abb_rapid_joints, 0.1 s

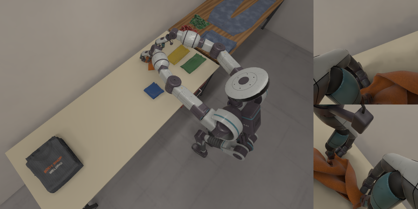R joints 117 30 -78 52 89 -52 -14, 1049 -204 865, 6 5 -100, 85 53 8, 0, tips 22 49 151, 30 70 154, 6 69 153. L joints 124 -1 -103 34 68 -63 64, 1070 -26 820, 0 0 -100, -94 -34 0, 17, tips 22 -42 151, 30 -78 153, 6 -81 153. Torso joints 305. Base. Camera 218 776 2178, 28 -33 -90, -73 -68 2
T_ROB_R: MoveAbsJ [117.4,29.7,-77.6,51.5,89.2,-52.2,-14.0], vmax, fine, tool0;
T_ROB_R: g_MoveTo 0.0;
T_ROB_R: Set_thumb [22.1,49.2,151.0];
T_ROB_R: Set_index [30.1,69.7,153.8];
T_ROB_R: Set_middle [5.8,69.4,152.9];
T_ROB_L: MoveAbsJ [124.1,-1.0,-103.2,33.5,67.5,-62.6,64.0], vmax, fine, tool0;
T_ROB_L: g_MoveTo 17.5;
T_ROB_L: Set_thumb [21.9,-41.7,150.8];
T_ROB_L: Set_index [29.8,-78.1,153.0];
T_ROB_L: Set_middle [6.2,-80.9,153.3];
Set_torso [305.4];
Set_base [0.0,0.0,0.0];

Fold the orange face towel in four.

T_ROB_R: MoveAbsJ [117.4,29.5,-77.6,51.2,89.3,-52.2,-14.2], vmax, fine, tool0;
T_ROB_R: Set_thumb [22.1,54.2,149.3];
T_ROB_R: Set_index [29.9,64.5,152.0];
T_ROB_R: Set_middle [5.8,69.3,152.9];
T_ROB_L: MoveAbsJ [123.9,-1.1,-103.1,33.3,67.7,-62.8,63.8], vmax, fine, tool0;
T_ROB_L: g_MoveTo 12.7;
T_ROB_L: Set_thumb [22.4,-44.9,150.5];
T_ROB_L: Set_index [29.8,-76.4,152.6];
T_ROB_L: Set_middle [6.1,-79.6,152.9];
Set_base [-0.1,0.1,0.0];
